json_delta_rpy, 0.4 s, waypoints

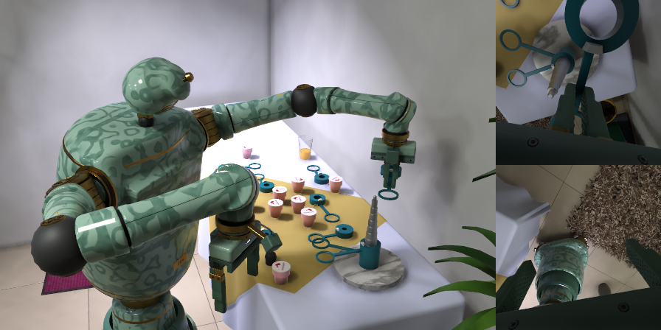R 480 -241 310, 0 -1 -100, 0 -100 1, 110. L 604 371 274, 0 -1 -100, 98 21 -1, 9. Base. Camera 885 -908 928, -44 79 -43, 88 48 -2

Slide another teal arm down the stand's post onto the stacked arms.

{"right": {"position": {"x": 0.1, "y": -0.2, "z": -0.1}, "rotation": {"roll": 0.1, "pitch": 0.0, "yaw": 0.0}}, "left": {"position": {"x": 52.1, "y": -119.6, "z": -4.9}, "rotation": {"roll": 0.1, "pitch": -0.2, "yaw": -17.1}, "grip": 0.00}, "base": {"forward": 0.1, "left": -0.1, "turn_left": 0.0}}
